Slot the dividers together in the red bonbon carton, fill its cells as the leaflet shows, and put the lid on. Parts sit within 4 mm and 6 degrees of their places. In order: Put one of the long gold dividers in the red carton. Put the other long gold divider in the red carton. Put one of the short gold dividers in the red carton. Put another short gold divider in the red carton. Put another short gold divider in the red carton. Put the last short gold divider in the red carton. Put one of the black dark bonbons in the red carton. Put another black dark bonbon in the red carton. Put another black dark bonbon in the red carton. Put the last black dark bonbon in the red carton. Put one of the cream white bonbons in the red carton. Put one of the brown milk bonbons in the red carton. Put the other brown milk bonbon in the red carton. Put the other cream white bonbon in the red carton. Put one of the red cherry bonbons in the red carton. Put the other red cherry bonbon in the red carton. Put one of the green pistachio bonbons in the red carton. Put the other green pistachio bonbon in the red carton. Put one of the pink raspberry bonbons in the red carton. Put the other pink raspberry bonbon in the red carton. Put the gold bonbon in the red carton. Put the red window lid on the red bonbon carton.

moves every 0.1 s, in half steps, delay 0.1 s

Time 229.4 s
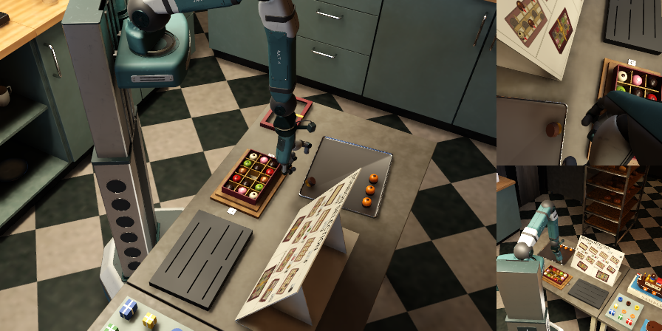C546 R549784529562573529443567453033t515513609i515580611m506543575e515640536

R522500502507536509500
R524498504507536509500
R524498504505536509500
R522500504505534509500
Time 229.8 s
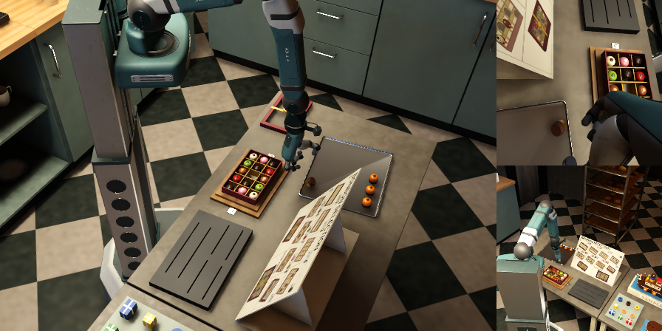C546 R554784529563576515428565477033t515513609i515580611m506543575e516641539

R522500504503532508500
R518500504503526506500
R512500503502518504500
R506500501500510502500
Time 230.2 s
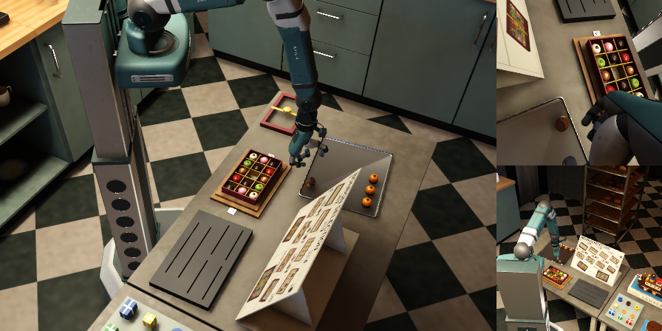C546 R558784530561579503421561495033t515513609i515580611m506543575e518643541

hold
hold
Rt504506502i504495503m499496501
Rt506516501m499500506
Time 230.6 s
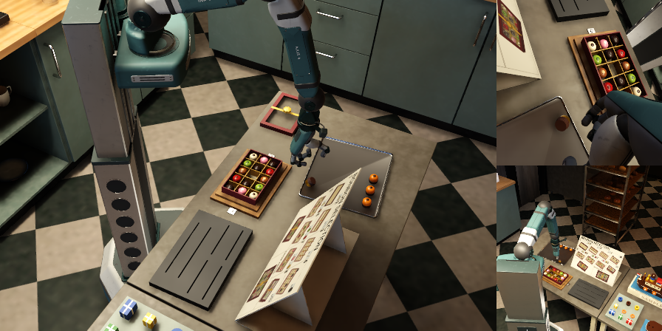C546 R559784530560580499420560501033t515513609i515580611m506543575e518643541

Rt507520501i505490498m499501506
Rt506520500i503488497m500501507
Rt506520497i503489496m500500505
Rt505515498i502489495m500499504
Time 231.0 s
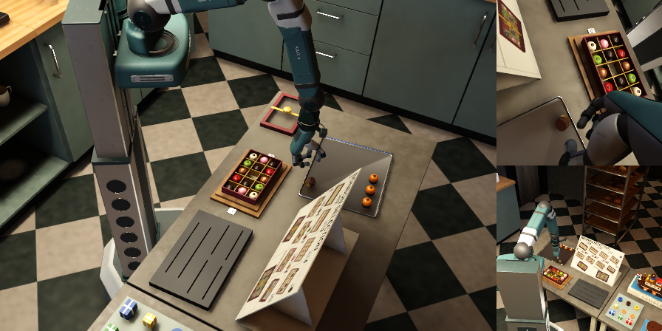C546 R559784530560580500420560501006t523534611i521568610m506542582e518643541

Ri501490494m500499504
Rt502505500i500490494m500499504
Rt502502502i499491493m500499504
Rt502500504i499491493m500499504
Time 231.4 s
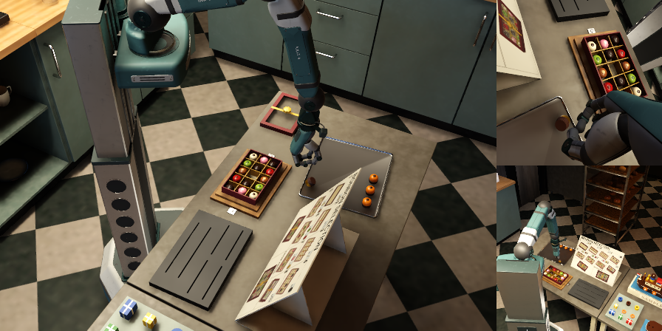C546 R559784530560580500420560501000t528546610i523558605m506541587e518643541

Rt503499505i499491493m500499504
Rt502499506i499492493m500500504
Rt497497505i499494500m500497502
Rt502515496i499493492m500498503
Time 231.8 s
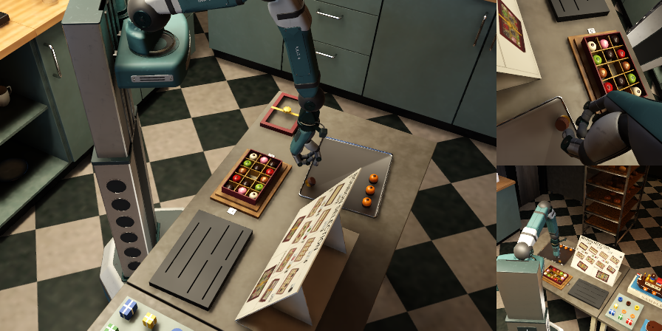C546 R559784530560580500420560501000t531544617i521547597m505540592e518643541

Rt502517495i499494492m500498503
Rt502515495i499494491m500500504
Rt501511496i499494491m500500504
Rt501510496i499494492m500500504
Rt501510496i499494492m500500504
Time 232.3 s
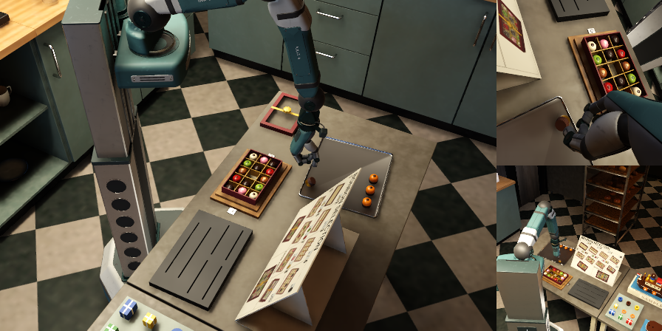C546 R559784530560580500420560501000t531550617i521545593m505538598e518643541

Ri499494492m500500504
Rm500501504
Rm500501504
Rt501509496i500494492m500501504
Rm500501504
Ri500495492m500501504
Rt497509497i499494500m500501504
Rt501509497i499495492m500501504
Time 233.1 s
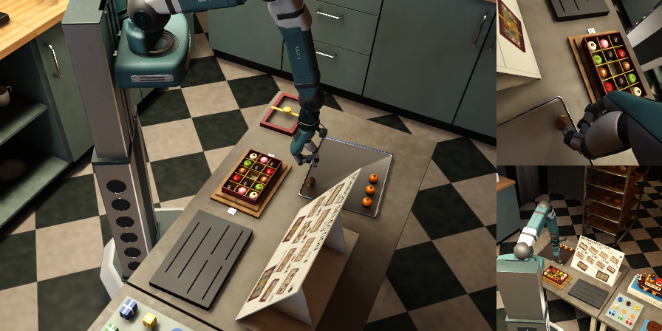C546 R559784530560580500420560501000t531550618i521545590m505540608e518643541

Rt501509497
Rt501509496i499495492
Ri499495492
Ri499496492
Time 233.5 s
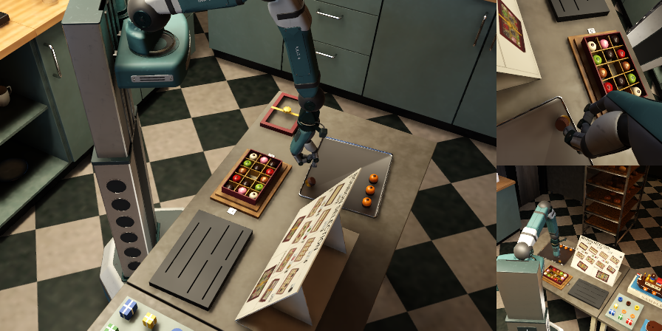C546 R559784530560580500420560501000t530551618i521545587m505541612e518643541

Rt502507497i500496492
Rt503505498i500497492
Rt503505498i500497492
Ri499497492
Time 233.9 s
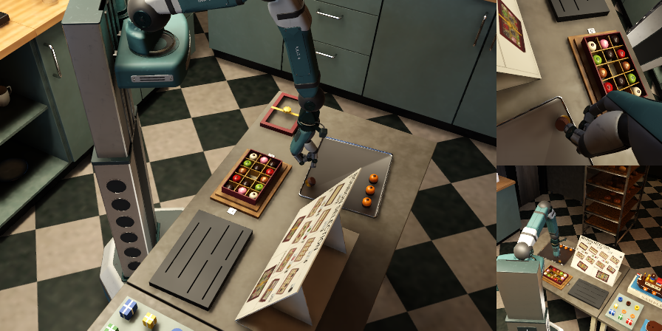C546 R559784530560580500420560501000t532554617i521542578m505541612e518643541

Ri499497494
Ri499497494
Rt503503498i500496495
Rt501503498
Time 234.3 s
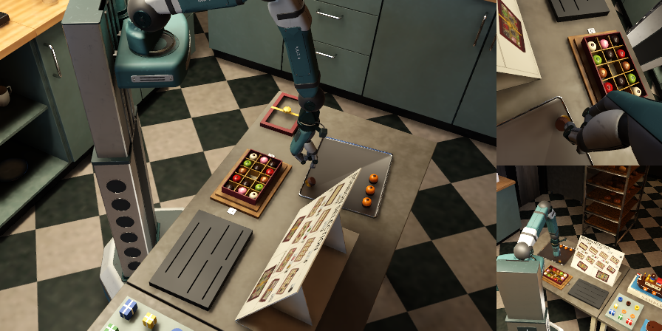C546 R559784530560580500420560501000t534556616i520541571m505541612e518643541

Rt507502497
Rt507503497
Rt507503497
Rt506503497
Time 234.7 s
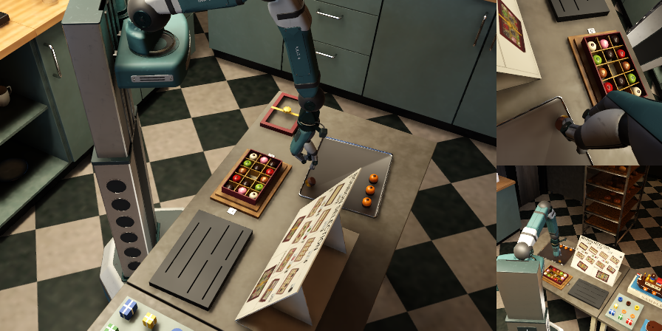C546 R559784530560580500420560501000t540557614i521539570m505541612e518643541

Rt505502497
Rt504502497
Rt504501497
Rt502501498
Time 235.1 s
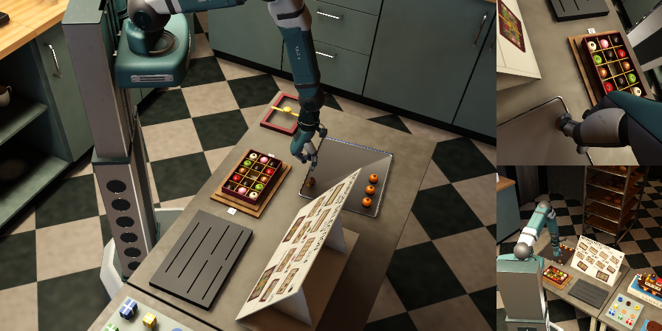C546 R559784530560580500420560501000t547559610i520538569m505541612e518643541

hold
hold
R502518500t501498501
R504540498
R504558498
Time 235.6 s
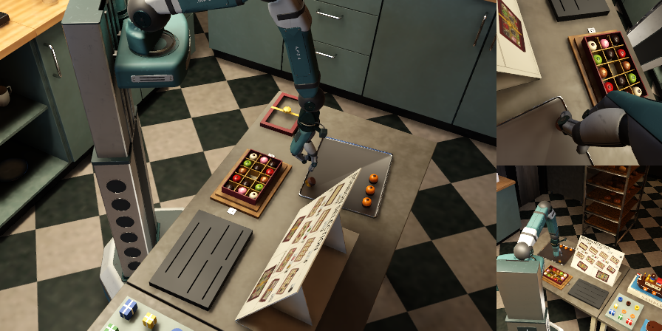C546 R559784530560580500420560501000t549560609i520538569m505541612e518644541

R504566498t500498501
R502558498
R500544498
R500532496
